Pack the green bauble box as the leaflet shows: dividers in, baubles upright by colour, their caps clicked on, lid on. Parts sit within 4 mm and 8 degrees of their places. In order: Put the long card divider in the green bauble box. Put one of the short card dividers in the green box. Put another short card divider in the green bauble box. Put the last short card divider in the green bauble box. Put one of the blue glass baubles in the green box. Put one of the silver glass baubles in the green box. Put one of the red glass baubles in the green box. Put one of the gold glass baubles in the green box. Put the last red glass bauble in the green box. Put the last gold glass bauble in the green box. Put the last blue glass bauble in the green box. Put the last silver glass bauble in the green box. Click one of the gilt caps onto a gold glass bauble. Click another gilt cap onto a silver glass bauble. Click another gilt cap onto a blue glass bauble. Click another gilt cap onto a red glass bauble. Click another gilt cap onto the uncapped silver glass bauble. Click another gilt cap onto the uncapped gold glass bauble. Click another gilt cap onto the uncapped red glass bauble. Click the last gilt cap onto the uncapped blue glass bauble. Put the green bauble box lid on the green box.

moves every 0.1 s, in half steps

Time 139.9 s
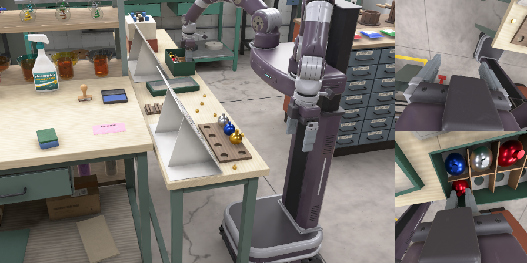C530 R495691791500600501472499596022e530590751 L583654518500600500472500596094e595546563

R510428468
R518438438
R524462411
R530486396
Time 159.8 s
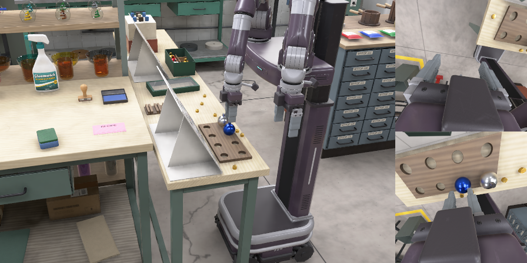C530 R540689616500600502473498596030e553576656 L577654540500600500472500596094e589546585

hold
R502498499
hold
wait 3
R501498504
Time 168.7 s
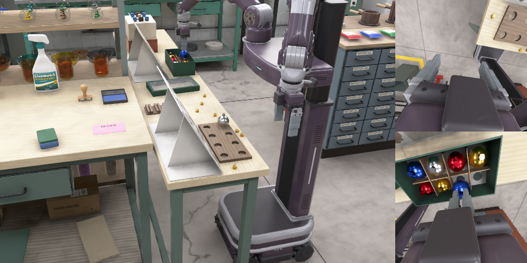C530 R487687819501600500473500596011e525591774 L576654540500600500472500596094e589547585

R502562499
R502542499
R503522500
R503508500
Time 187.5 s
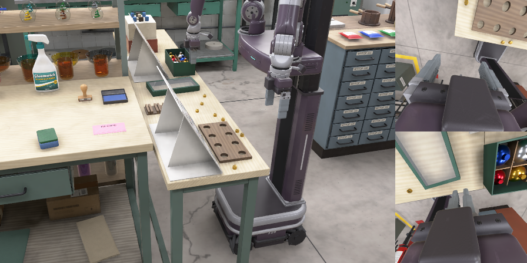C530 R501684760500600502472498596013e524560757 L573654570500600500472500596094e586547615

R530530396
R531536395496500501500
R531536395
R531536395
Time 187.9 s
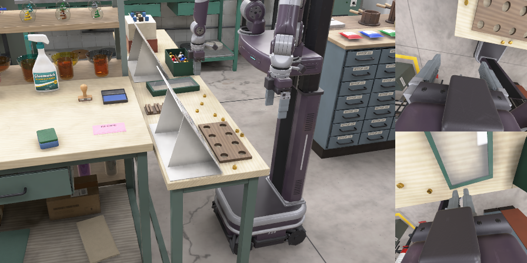C530 R507691738500600502472498596013e523565741 L573654570500600500472500596094e586547615

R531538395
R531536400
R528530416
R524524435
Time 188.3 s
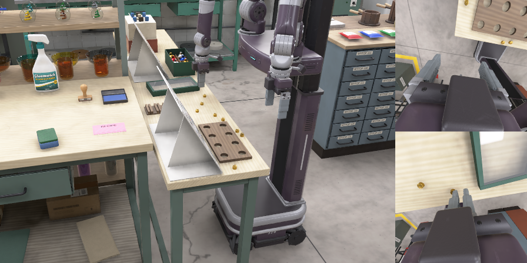C530 R512698718500600502472498596013e525572725 L573654570500600500472500596094e586547615

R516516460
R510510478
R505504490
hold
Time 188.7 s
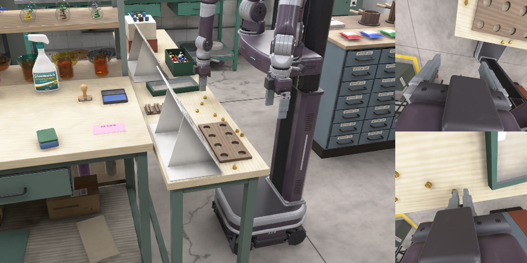C530 R513700714500600501472499596013e526574720 L573654570500600500472500596094e586547615

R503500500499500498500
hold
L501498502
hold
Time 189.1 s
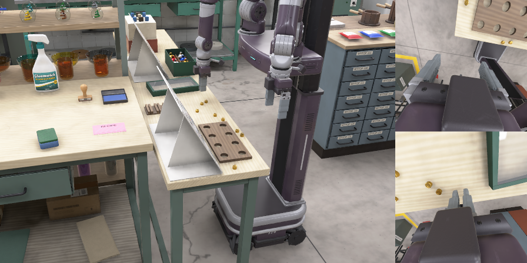C530 R513700714501600501472499596013e525574720 L573654570500600500472500596094e586547615

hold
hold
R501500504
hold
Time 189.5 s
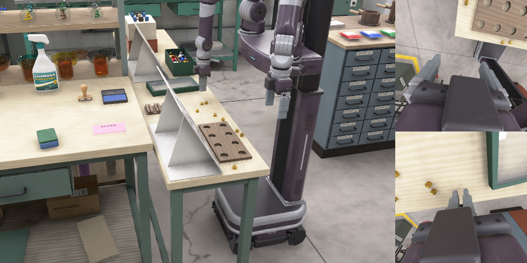C530 R513700714501600501472499596013e525574720 L573654570500600500472500596094e586547615

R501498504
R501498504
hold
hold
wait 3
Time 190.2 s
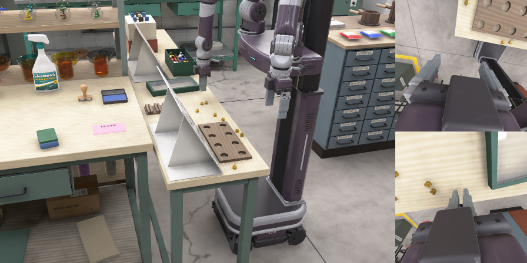C530 R513700714501600501472499596013e525574720 L573654570500600500472500596094e586547615

R502498499500508500500
R502498496500518500500
R503500495498526501500
R504500492498534501500
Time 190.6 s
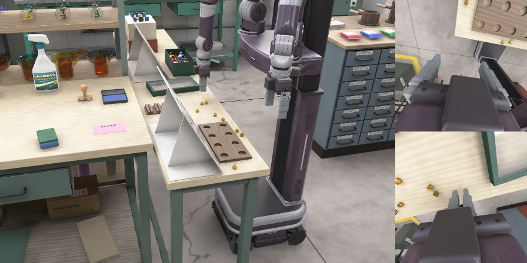C530 R514700713500600501486499599013e526574720 L573654570500600500472500596094e586547615

R505498490500536500500
R505498490500538500500
R505498490500538500500
R505498490500538500500
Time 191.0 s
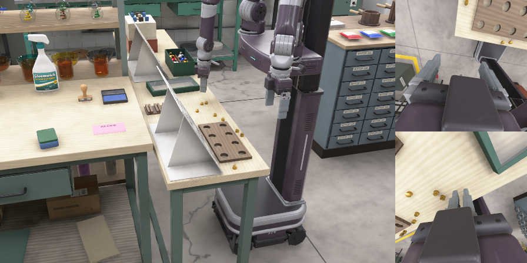C530 R515700710500600501515499599013e527574718 L573654570500600500472500596094e586547615

R505498490500536500500
R504498489498538501500
R505498490498538501500
R505500490500536500500
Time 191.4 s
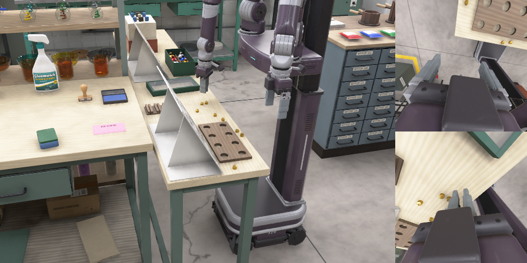C530 R515700708500600501542499591013e529574717 L573654570500600500472500596094e586547615

R505500490499536498500
R505498490499538498500
R505498490498538501500
R504498489498538501500
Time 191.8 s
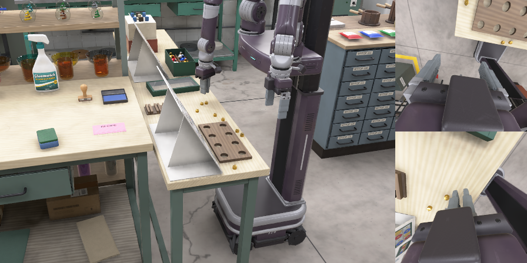C530 R516700705500600501566499575013e529574715 L573654570500600500472500596094e586547615

R504498489500536500500
R505498490500536500500
R505498490500538500500
R505498490500538500500
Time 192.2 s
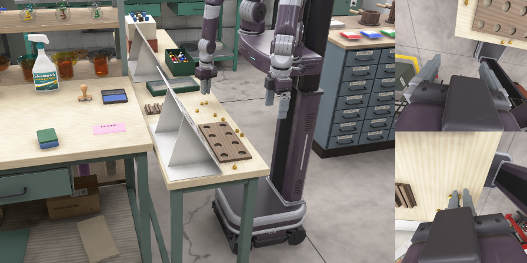C530 R517699702501600501585499553013e530574714 L573654570500600500472500596094e586547615

R505500490498538501500
R505500490498536501500
R504498489500536500500
R504498489500538500500
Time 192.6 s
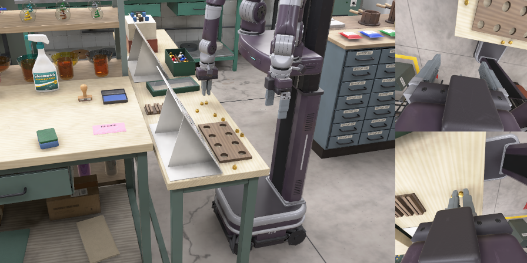C530 R517699700500600501596499527013e531575712 L573654570500600500472500596094e586547615

R505498490500538500500
R505498490500536500500
R505498490497534500500
R505498493497528500500
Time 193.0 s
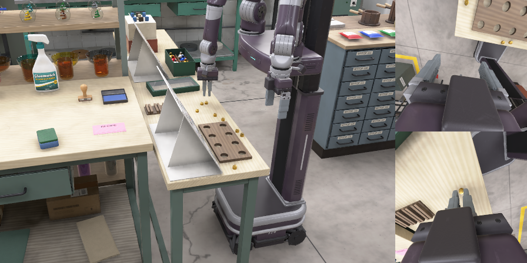C530 R518699697500600501600499501013e532575711 L573654570500600500472500596094e586547615

R503498495500520500500
R503498497500512500500
R501500502500506500500
R500500503
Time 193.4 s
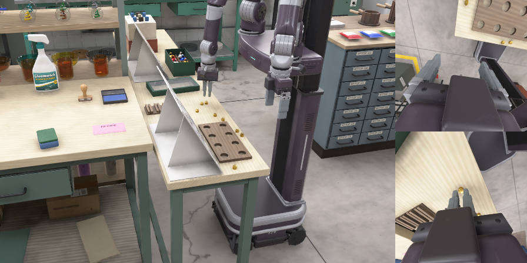C530 R518699696501600501600499493013e533575710 L573654570500600500472500596094e586547615

hold
R501498502
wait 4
R500514503
R500530503
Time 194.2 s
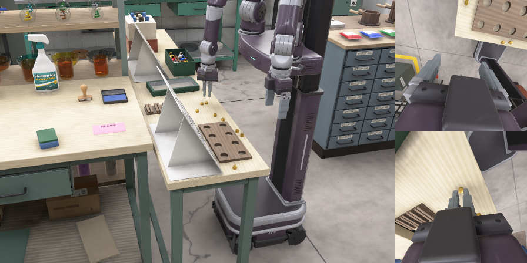C530 R518701696501600501600499493013e532576710 L573654570500600500472500596094e586547615

R498530501
R500520503
R501514504
R503510503
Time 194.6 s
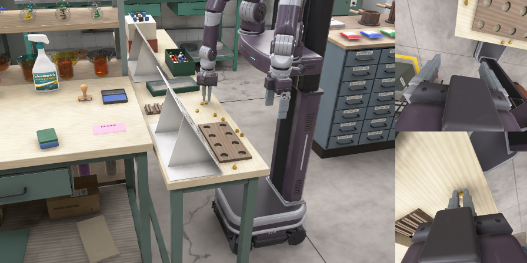C530 R518706697501600501600499493013e530581708 L573654570500600500472500596094e586547615

R501504502
hold
hold
hold
R500500500
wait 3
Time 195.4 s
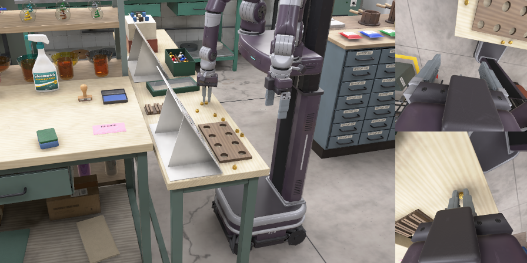C530 R518706697501600501600499493013e530581708 L573654570500600500472500596094e586547615

R501500502500500500487
hold
hold
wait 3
R498478510500496500500
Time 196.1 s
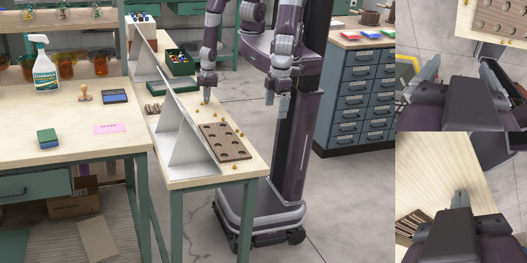C530 R518706697501600501600499493004e530581708 L573654570500600500472500596094e586547615

R493458519500492500500e509462526
R482456544500482500500e502464546
R471464571500472500500e487468556 Le500502500
R466472587500466500500
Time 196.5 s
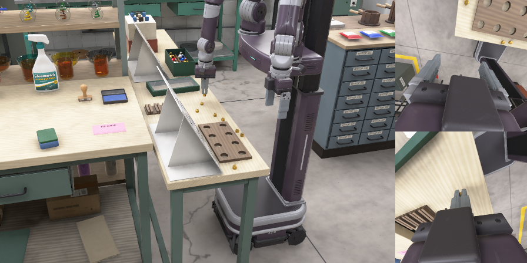C530 R515698705500600500600500506004e530573717 L574654570500600500472500596094e586547615

R464478591503464500500
R463482592503462500500
R463480592503462500500
R464480591503462500500
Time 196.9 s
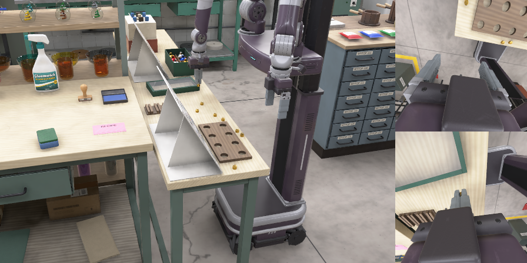C530 R507694724501600500594499533004e525569731 L573654570500600500472500596094e586547615

R463480592503462500500
R464480593503462500500
R463480592503464500500
R463480592503464500500
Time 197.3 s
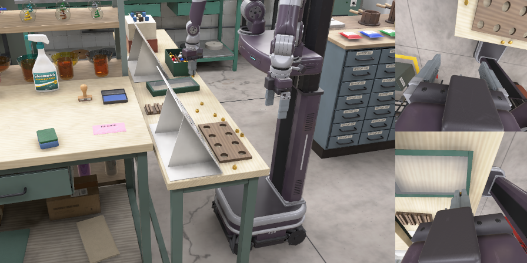C530 R499690743501600500582500558004e522566744 L573654570500600500472500596094e586547615

R463480592503462500500
R463482592503462500500
R464482591503462500500
R464484591503462500500
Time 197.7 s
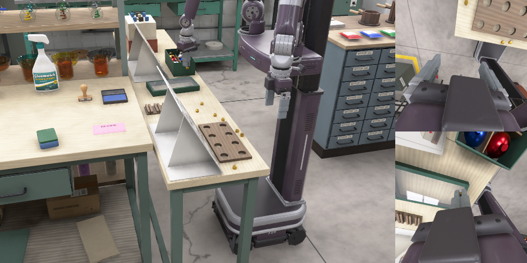C530 R492686762501600500562500578004e521566756 L573654570500600500472500596094e586547615

R463486592503462500500
R463488592501462502500
R464490591500464500500
R464494591502464499500
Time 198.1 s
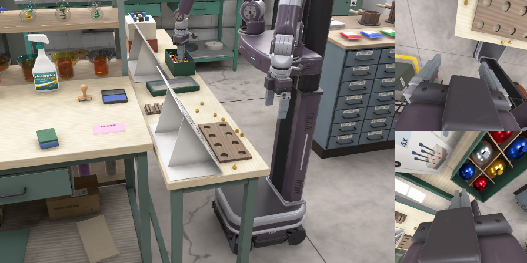C530 R484684781500600499538500592004e519568767 L573654570500600500472500596094e586547615

R464496591503462500500
R464498591503462500500
R463498592503462500500
R463498592501462502500
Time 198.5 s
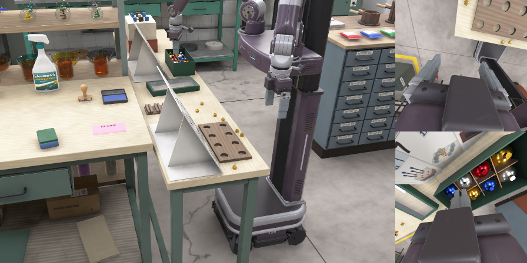C530 R476683800501600500511500599004e516574778 L573654570500600500472500596094e586547615

R464498588501464502500
R464498588501464502500
R465498585503464500500
R471498571503470500500
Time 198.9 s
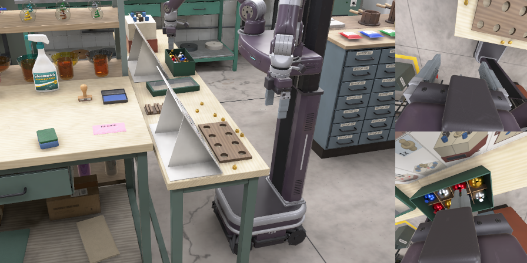C530 R469683819501600500484500599004e513583787 L573654570500600500472500596094e586547615

R480498554501478502500
R487498534501486502500
R493498519501492502500
R498498507501496502500
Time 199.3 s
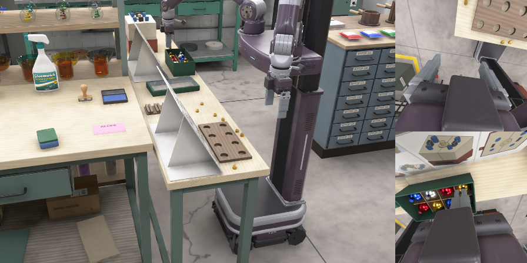C530 R465684827501600500473500596004e512589791 L573654570500600500472500596094e586547615

hold
hold
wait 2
R502496499
hold
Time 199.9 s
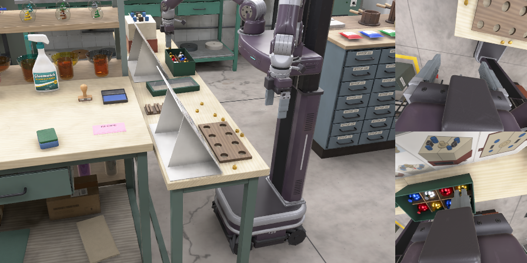C530 R465683827500600501472500596004e512589791 L573654570500600500472500596094e586547615

hold
R502498499
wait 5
R505504503
R506512508
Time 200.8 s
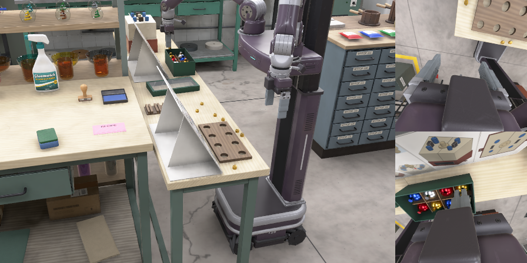C530 R465684827501600501472500596004e512589791 L573654570500600500472500596094e586547615

R506518508
R505522503
R504522502
R503520500
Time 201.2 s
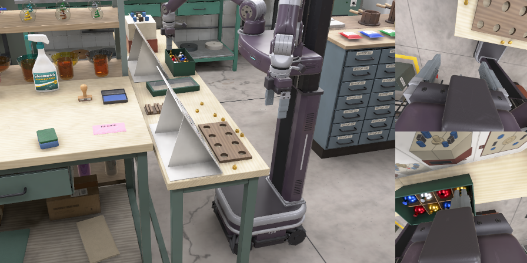C530 R466688829501600500472500596004e512593792 L573654570500600500472500596094e586547615

R503512500
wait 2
R502498499
hold
R504502499
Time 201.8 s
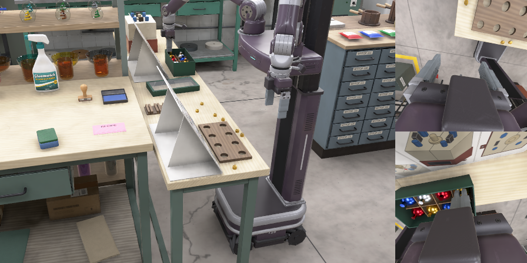C530 R466690828501600501472500596004e511594793 L573654570500600500472500596094e586547615

R508504501
R508508501
R506510500
R503510500
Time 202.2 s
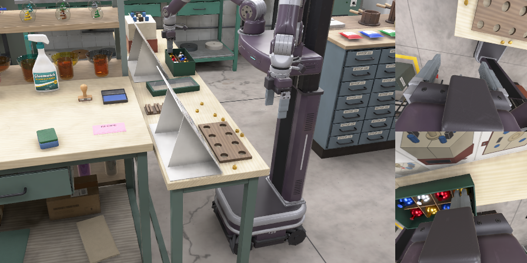C530 R467692829500600501472500596004e512595793 L573654570500600500472500596094e586547615

R503510500
hold
hold
R502504499
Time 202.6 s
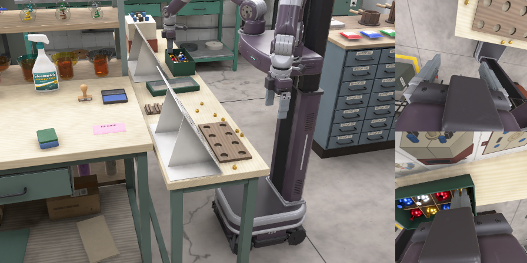C530 R467692829500600501472499596004e511595793 L574654570500600500472500596094e586547615

R502498499500500500510
R503496500500500500509
hold
hold
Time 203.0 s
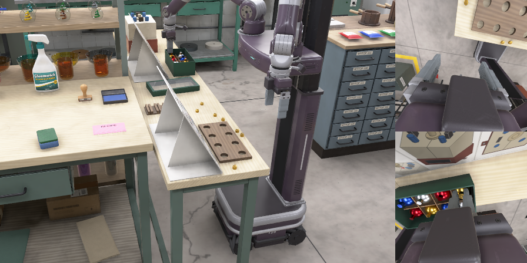C530 R467692829501600501472499596013e512594793 L573654570500600500472500596094e586547616

hold
hold
R502496499
R502496499500500500487
hold
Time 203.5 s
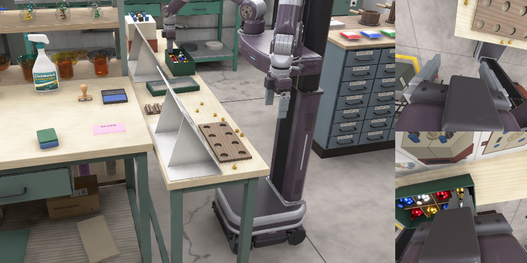C530 R467691828501600501472499596013e512594793 L573654570500600500472500596094e586547615

hold
hold
hold
R503504500
R503510500
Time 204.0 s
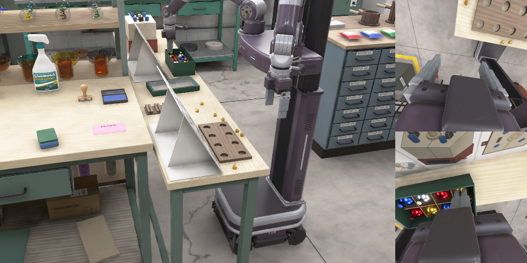C530 R467692829501600501472499596004e512594793 L573654570500600500472500596094e586547615

R503514500
R503518500
hold
hold
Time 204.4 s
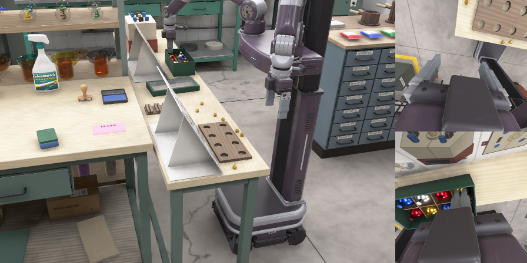C530 R467692828500600501472499596004e511595793 L574655570500600500472500596094e586547615

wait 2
R503508500
R503500500
R503498500
R503498500500500500510
